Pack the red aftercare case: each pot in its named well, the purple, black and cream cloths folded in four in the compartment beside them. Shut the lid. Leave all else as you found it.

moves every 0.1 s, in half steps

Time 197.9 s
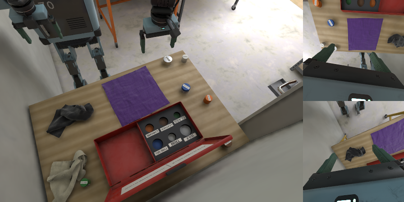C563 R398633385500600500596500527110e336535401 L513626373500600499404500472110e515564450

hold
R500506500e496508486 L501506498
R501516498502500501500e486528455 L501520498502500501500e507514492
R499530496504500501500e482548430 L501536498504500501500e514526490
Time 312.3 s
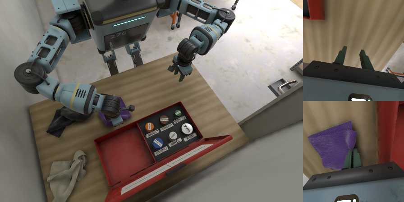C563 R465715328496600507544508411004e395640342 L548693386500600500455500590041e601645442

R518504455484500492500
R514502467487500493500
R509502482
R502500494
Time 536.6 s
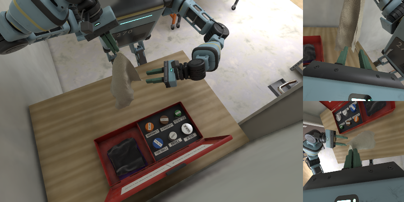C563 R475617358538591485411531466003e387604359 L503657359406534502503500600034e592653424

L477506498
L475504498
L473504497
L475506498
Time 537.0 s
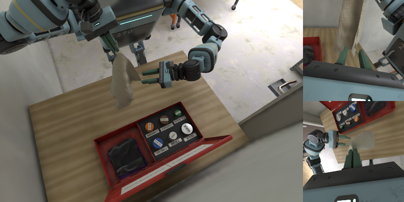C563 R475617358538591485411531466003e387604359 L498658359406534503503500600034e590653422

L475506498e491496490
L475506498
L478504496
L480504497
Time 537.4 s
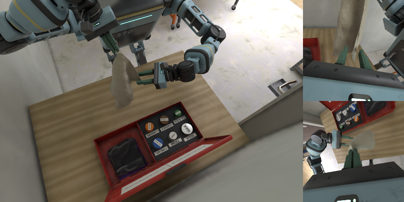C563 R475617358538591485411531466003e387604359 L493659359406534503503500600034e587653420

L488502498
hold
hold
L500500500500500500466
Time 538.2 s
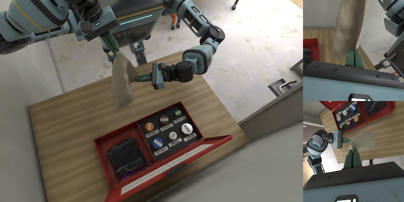C563 R475617358538591485411531466003e387604359 L491659358406534503503500600002e586653419

hold
hold
hold
hold
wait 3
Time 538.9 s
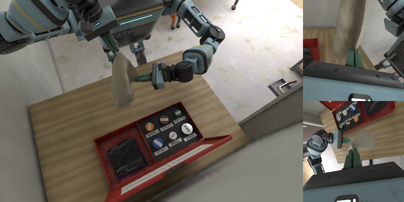C563 R475617358538591485411531466003e387604359 L491659358406534503503500600002e586653419

R500502500498494499500 L505498504501498496500
R502506501497486501500 L512498508500496494500
R501508503494476504500 L519496513500494489500
R501510503492470506500 L524496515501492485500
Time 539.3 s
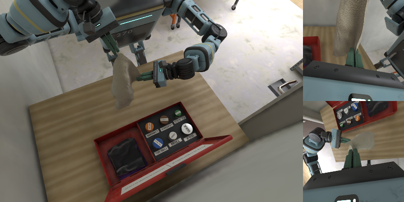C563 R475618358538592487415529456003e388605359 L493659360408539500500500600002e589651421

R501512503492468504500 L526494516502490484500
R501514503492468504500 L526496518503490484500e526458522
R501514503492468506500 L526494518503492484500
R501512503492466506500 L526494518502492484500
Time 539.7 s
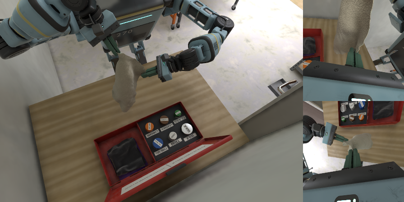C563 R475621359538592491428523435003e388608357 L499658364413550494493499600002e595642426

R499514502492466504500 L526494518502490484500
R499514502492468504500 L524492517502490484500
R499514502492468506500 L522492516502492484500
R499514502492466506500e501504498 L522490516502492484500
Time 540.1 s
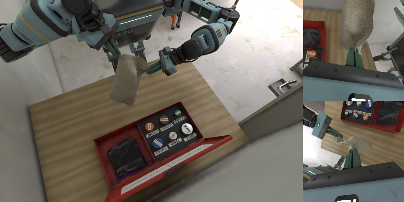C563 R475624359536593495446516417003e389611356 L504656367421560489485500599002e599635430

R497516501494466504500 L519488517503490484500
R497516503494468504500 L517486517504490482500
R495516502494468504500 L515486516505490480500e500446513
R495516502494466504500 L515486516505490479500
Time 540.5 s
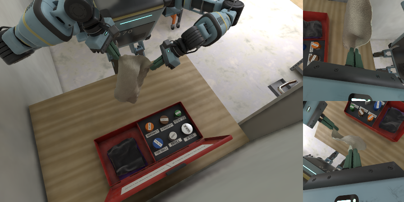C563 R475628360534594499468511406003e389612355 L509653371431570485478500598002e600625434

R495518502494466504500 L513484517507492479500
R495518502494466504500 L511484517510490478500
R495520502494468504500 L509482516508490477500
R493520502494468504500 L509480516507490479500
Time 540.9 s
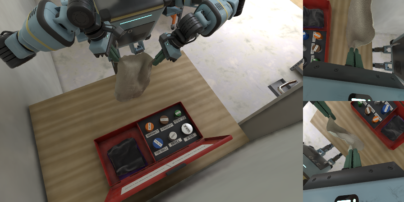C563 R474632360530595504493506400003e389615354 L511650375444582484470499596002e598614435

R493520502494466504500 L508478518507490479500
R493520502494466506500 L507476517508490477500
R493520502495468507500 L507478517508490477500e477450505
R492520499496468505500 L507478517509490480500e475452504
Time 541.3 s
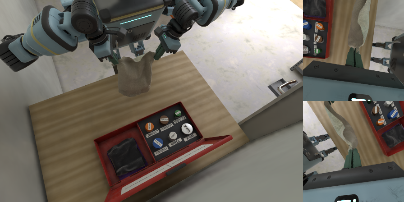C563 R472636361525597507518503402003e390618353 L513645378460590485463499593002e594604436

R492520499494466504500 L507476517509490480500e473456503
R493518502494468504500e501506498 L505476515507492479500
R495516502497474503500 L506482513506492483500
R496510501497482503500 L505486510504494489500
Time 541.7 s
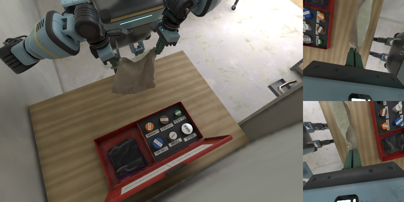C563 R470640361520598509541500409003e391620352 L514640382474596488457500590002e588595436

L502494505
R500502500500496500500 L500498500501500498500
R500502500500498500500
R500500500
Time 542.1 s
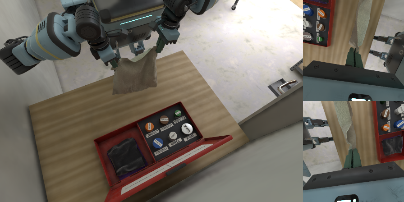C563 R470641361519598510545500411003e391621352 L515639382477597488456500590002e587594436

hold
hold
hold
hold
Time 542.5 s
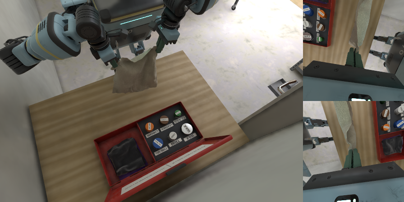C563 R470641361519598509545500411003e391621352 L515639382477597488456500590002e587594436

hold
hold
hold
hold
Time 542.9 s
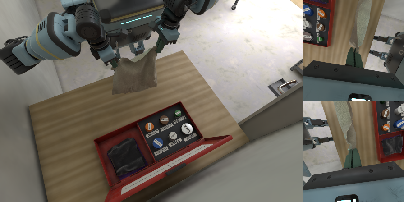C563 R470641361519598509545500411003e391621352 L515639382477597488456500590002e587594436

hold
hold
hold
hold
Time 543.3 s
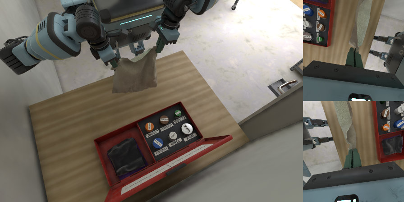C563 R470641361519598509545500411003e391621352 L515639382477597488456500590002e587594436

hold
R494506511504500501500 L496506511504500501500
R486514522506498502500 L489514524506502502500
R478522532509498505500 L483520536509502505500
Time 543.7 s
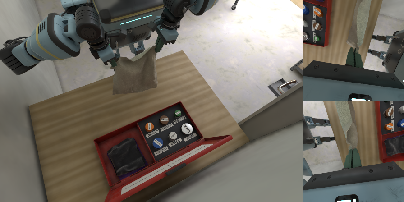C563 R468643364517598512545503411003e390622352 L513642386476597491457497590002e588595436

R473526541513498507500 L479524546513502507500
R474528544514496507500 L478526550514504507500e510510501
R474528544514496507500 L478528550514504507500e508510501
R472530543514496507500 L479528548514504507500e509514499
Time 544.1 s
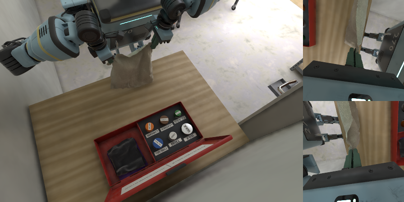C563 R463649374512597523547515413003e386625353 L509647397471596502459486590002e590597436

R474532537513496507500 L481530542513504507500e508518494
R493532508 L497532509e508516494
R512532477500500500500 L513534475500500500500
R524532457496502499500 L523534459496498499500
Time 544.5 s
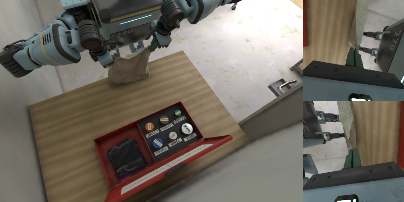C563 R462656374510596526547519414003e384628353 L509655397469595506461482590002e591601435

R525530454494502498500 L524532456494498498500
R524530456494502498500e508508494 L524528456494498498500
R524528456495502496500 L522528455495498496500
R523528453493502495500 L524530456495500496500
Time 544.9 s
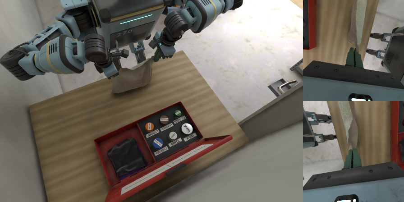C563 R467663364512597523546514413003e386631352 L514661387471596502459486590002e592605432

R522528455 L524530456494500498500
R524528456494500498500 L524530456494498498500e497512490
R524530456494500498500 L524530457495498496500
R522532457495502496500 L522530457495498496500
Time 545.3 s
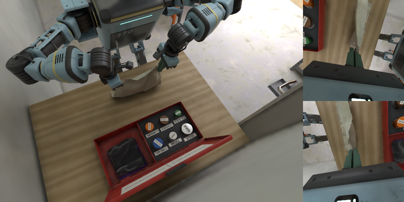C563 R472669354514597519546511412003e390634350 L519668377473596498458490590002e591609429

R523532459495502496500 L521532459494498498500
R523534459494502498500 L521536459494498498500
R523534459494502498500e515508495 L523536459
R521534459494500498500e515510495 L522536461496498499500
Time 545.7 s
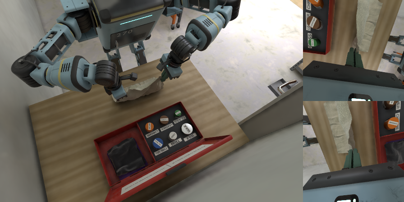C563 R477677345516598515545507411003e393637349 L524675367474596495457493590002e591614426

R521534459495500496500e519512494 L521534459494498498500
R521534459e517512495 L521534459495498496500
R524532457497502497500 L522532457
R524532457496502499500 L524532457496500499500
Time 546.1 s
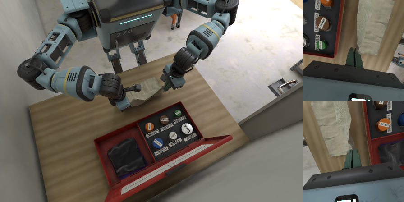C563 R481684335517598513545504411003e397640347 L528683358475597492456496590002e589619423

R524530456496500499500 L524532457496500499500e492518487
R524528456496500499500 L524528457496498499500
R521528459496502499500 L521526459497498497500
R517522464496502499500 L517522464
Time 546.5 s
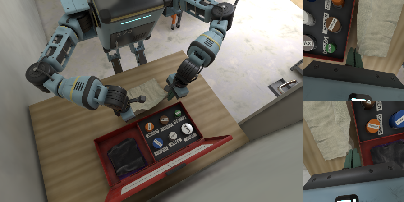C563 R486691326518598510545501410003e403643346 L533689349477597490456499590002e586624419

R513516475 L514516473496500499500
R507508487498500499500 L507508487
R503502497
hold
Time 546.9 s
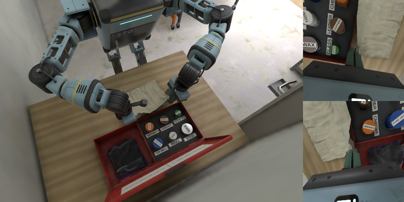C563 R487692323518598509545500410003e405644345 L534690346477597488456500590002e585626418

L500500500
R499500502 L500500500
R493500508499500497500 L497500509498498499500
R486502514497500497500 L491502520495498496500
R480502520496502499500 L486502529493498495500
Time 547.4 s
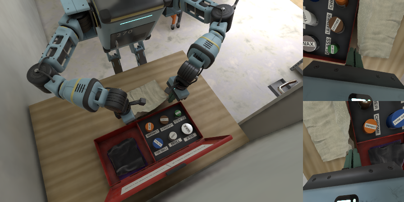C563 R486693325520598508545499410003e403644346 L533691348478597486455503589002e587625419

R476502525496502499500 L483502534491496497500e515478518
R474504525494500498500 L483504536491496497500e513476517
R474506525495500496500 L481504536491498495500e509476516
R476508525497502497500 L482506534491498495500
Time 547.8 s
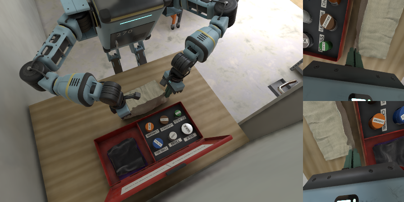C563 R481693330521598505544495410003e395644348 L530691355481596480453509588002e589620423

R476508525496502499500 L483508534491498495500
R478510526496500499500 L483510534491498495500
R478512526496500499500 L483510534491496495500
R479512524496502499500 L484512533491496495500
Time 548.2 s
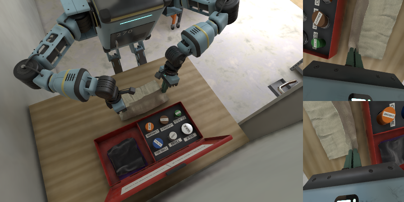C563 R476695336523597501543491410003e388645351 L526694364486595472452518586002e590617425

R479514524496502499500 L482512532489498496500
R479514524496500499500 L484514533489498494500e496486501
R479514524496500499500 L484514533491496495500
R481512519496502499500e474496512 L486512529493498495500
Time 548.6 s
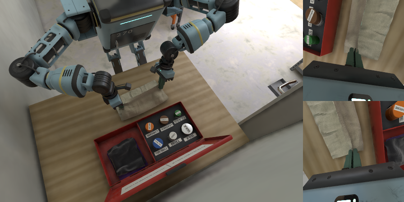C563 R472698342524597499542488410003e382646354 L523696370489593465451526583002e589615425

R484510515 L491510524495498496500
R491504507498500499500 L497506514
hold
hold
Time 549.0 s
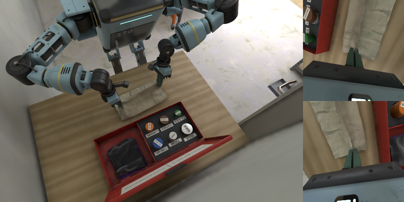C563 R470700345525597497542486410003e379646355 L521698374491592462451529582002e589615424

hold
hold
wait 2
R492506504 L497504508497498497500
R487512512497502501500 L494510517493498495500
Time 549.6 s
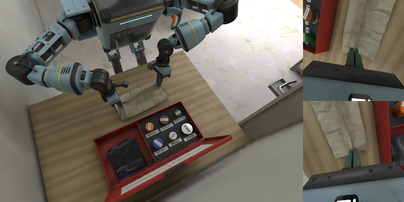C563 R469700346525597497542486410003e379646356 L520699375493591460450531581002e588615424

R483514519 L489514524491498495500
R484516522498502499500 L489516526491498495500
R483518524496500499500 L490518528491496495500
R481518523 L490520528491496495500
